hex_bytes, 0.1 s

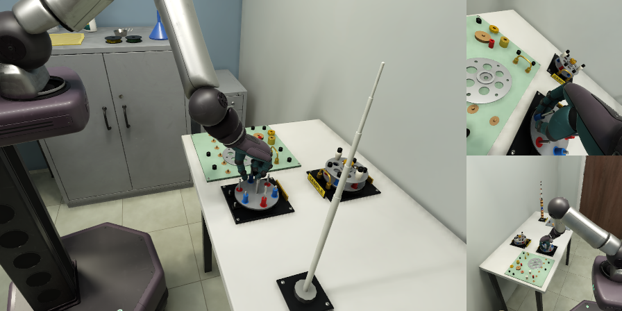R 63 447 559, 0 100 0, 96 0 29, 15, tips 14 31 124, 24 60 126, 6 62 126, -10 41 59, -22 40 54. Base. Camera 486, 2 57 82, 100 -4 0

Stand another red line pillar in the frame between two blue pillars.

800800800800800800C848008008008007F27FE8008008008017FC814800800800800800800
